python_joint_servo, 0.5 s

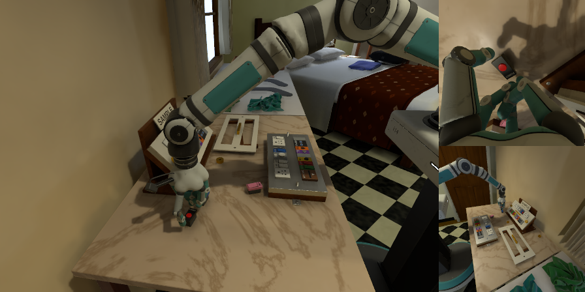R joints -11 59 68 0 53 113, 716 133 820, 0 0 -100, -20 -98 0, 46, tips 0 -59 147, -20 7 90, 10 13 147, -10 14 148, 14 4 117. Torso joints 669. Base. Camera 541 583 1294, 17 -84 -51, -99 -17 -5
arm.servo_j([-0.199, 1.024, 1.194, 0.000, 0.924, 1.968])
arm.gripper.move(0.046)
arm.move_thumb(0.000, -0.059, 0.147)
arm.move_index(-0.020, 0.007, 0.090)
arm.move_middle(0.010, 0.013, 0.147)
arm.move_ring(-0.010, 0.014, 0.148)
arm.move_little(0.014, 0.004, 0.117)
torso.move(0.669)
base.move(0.000, 0.000, 0.000)

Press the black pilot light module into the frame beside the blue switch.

arm.servo_j([-0.198, 1.037, 1.194, 0.000, 0.909, 1.967])
arm.gripper.move(0.047)
arm.move_index(-0.020, 0.007, 0.093)
arm.move_middle(0.010, 0.014, 0.148)
arm.move_little(0.017, 0.006, 0.113)
